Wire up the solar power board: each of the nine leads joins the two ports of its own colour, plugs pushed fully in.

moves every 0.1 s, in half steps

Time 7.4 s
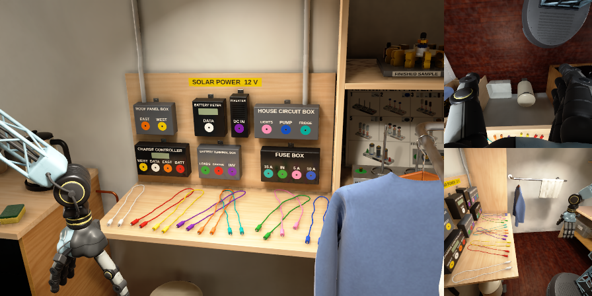C521 R412675477501600500406501533152t500408676i530590678m500590678r470590678e331527454

hold
R500496500
R500486500e500488500
R500480500e502480500
R500484500e504480502
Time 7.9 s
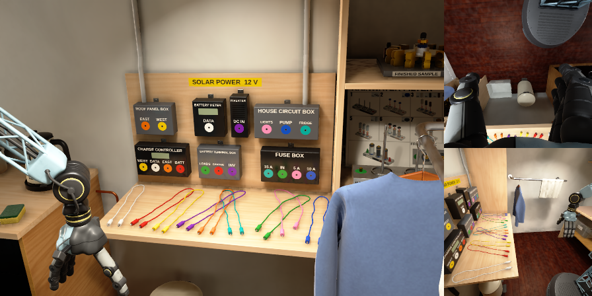C521 R413673477501600500406501533152t500408676i530590678m500590678r470590678e331525454

hold
hold
hold
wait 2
Ri500507497r500507497
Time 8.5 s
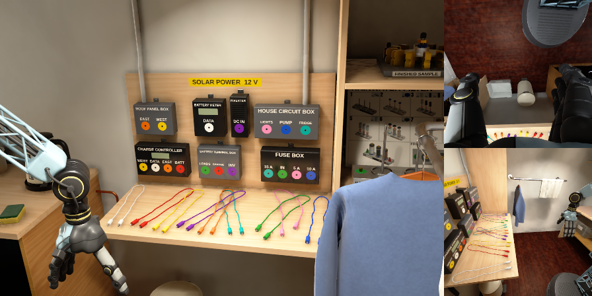C521 R412672477501600500406501533152t500408676i530590678m500590678r470590678e331524454

Ri500517491r500517491
Ri500523487r500523487
Ri500523486r500523486
Ri500516489r500516489
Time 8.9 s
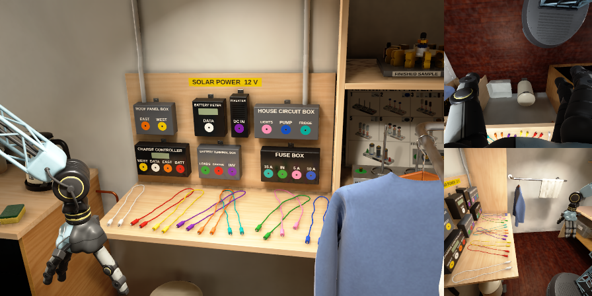C521 R412672477501600500406501533152t500408676i530608669m500590678r470608669e331524454

Ri500512491r500512491
Ri500508493r500508493
hold
R500498502500502500500t500502500i500503498m500498500r500503498
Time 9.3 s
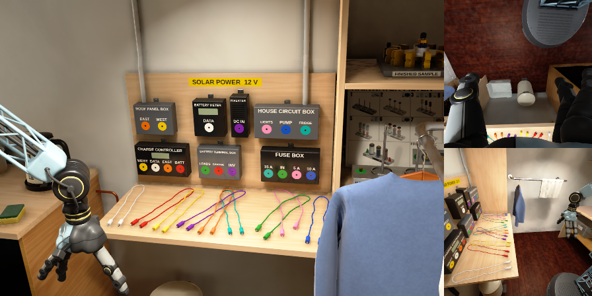C521 R412672477501600500406501533152t500407676i530623658m500590678r470623658e331524454

R499492506502508500500t500506500m500495500
R495482511504518500500t500509500m500492500
R490472519506532499500t500510500m500490500
R487466527506544499500t500510499m500489499
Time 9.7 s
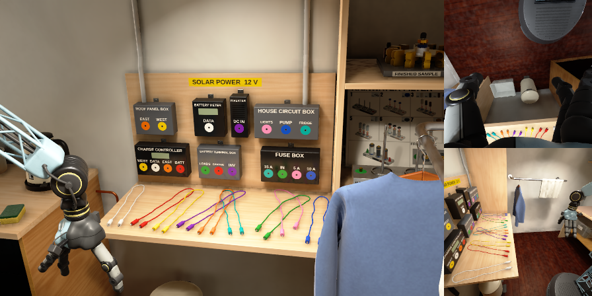C521 R412669479501600502410500544142t500416676i530625657m500582679r470625657e328524453

R484470538508558499500t500509499m500489499
R480478542508566497500t500507500m500490500
R481488546508568497500t500506500m500490500
R481494546506568497500t500506500m500489500
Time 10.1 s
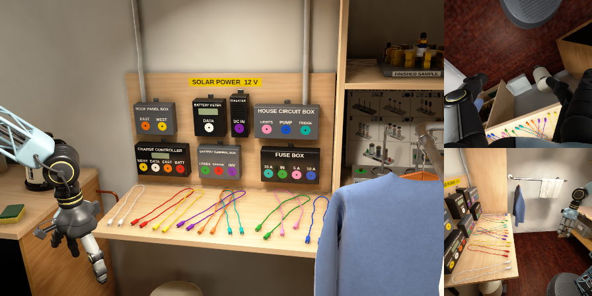C521 R408664487505600506437498578120t500425676i530625657m500569678r470625657e321523451

R482500544506566497500t500507500m500488500
R482502542504564496500t500508500m500488500
R480504538504560496500t500508500m500488500
R482506540504558496500t500509500m500488500
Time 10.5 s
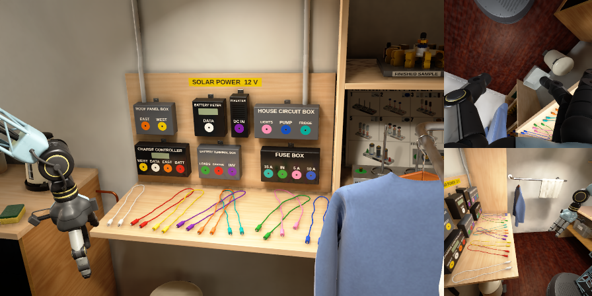C521 R405665496510599506477497597099t500433676i530625657m500555678r470625657e318523451

R484506538504556496500t500509500m500488495
R484508538502554496500t500509500m500488490
R484508536502554496500t500509499m500489485
R484508536502554496500t500510499m500490486
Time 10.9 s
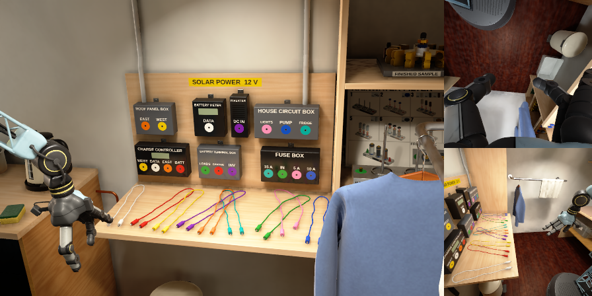C521 R401666503515599502516496599073t500442676i530625657m500539669r470625657e318523452

R486508536502552496500t500510499m500490491
R486510536502550496500t500510495m500490496
R484510538500552496500t500511490m500490499
R482510538500552496500t500511486m500489500
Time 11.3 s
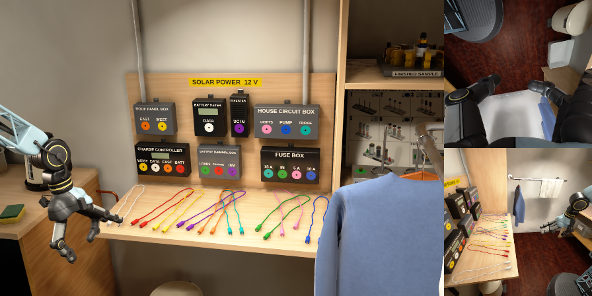C521 R398668511518598497550494587049t500455672i530625657m500527660r470625657e322523455

R484510540500552496500t500511486m500495500
R484512540499554494500t500510490m500495500
R482514540497556494500t500508495m500498500
R480514544498556496500t500507499e544510534
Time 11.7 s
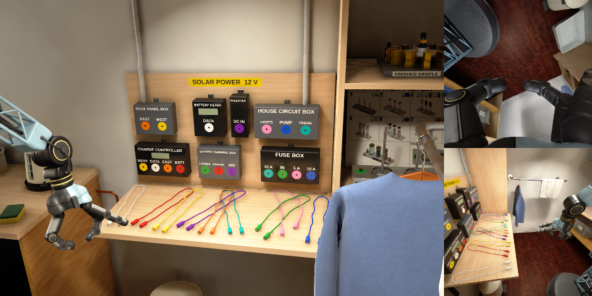C521 R395670519518598489578492562029t500467657i530625657m500520660r470625657e328524461

R479514546498558496500t500506501e550512537
R479514550498562496500t500506501
R474518557496566496500t500505500
R470520563494570497500t500505500
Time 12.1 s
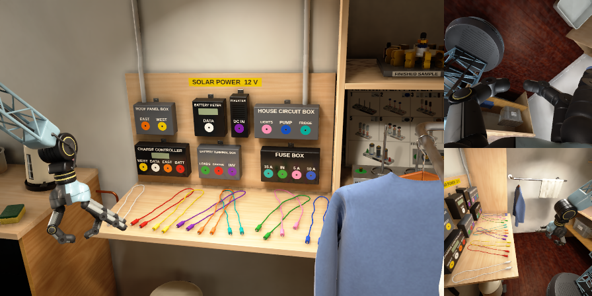C521 R390673528514597480597491524023t500474658i530625657m500520660r470625657e338527470

R469520572492572497500t500500499
R466520576492570497500t500503498i500498501m500494497r500498501
R464520578492562497500t500501500i500499500m500499500r500499500
R467518574494550499500t500502500m500497499
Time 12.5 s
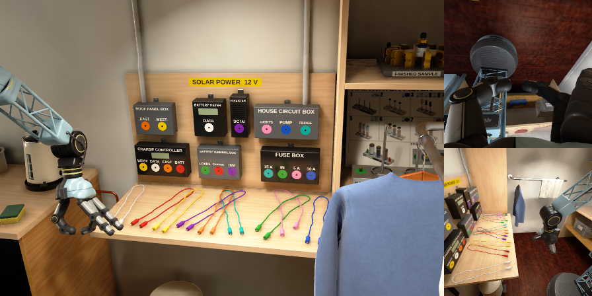C521 R383677543504595470597489477017t500476657i530621660m500517659r470621660e348533486

R476512557496536498500t500505499i500500499m500494498r500500499
R484508538498522500500t500502501i500503497m500502501r500503497
R492502517498510500500i500506494r500506494
hold
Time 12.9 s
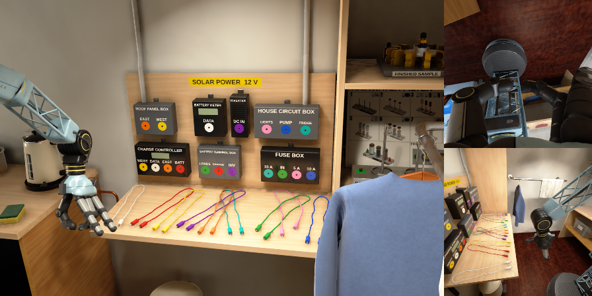C521 R379679552498594467591487460014t500479658i530617663m500517659r470617663e351537494

R500500500m500503501
hold
hold
B500500497
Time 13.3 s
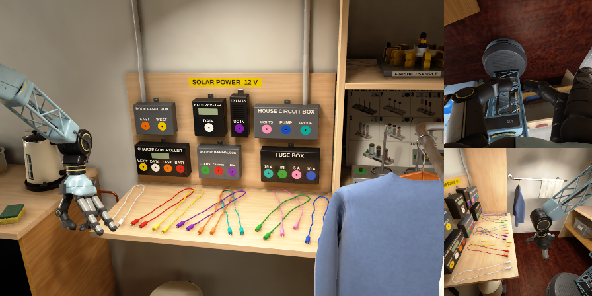C521 R379679552498594467591488460017t500478658i530619662m500519660r470619662e351537494

Ri500506495r500506495 B500500489
B500500477
Ri500503497r500503497 B500500464
R502500498i500503497r500503497 B500500453
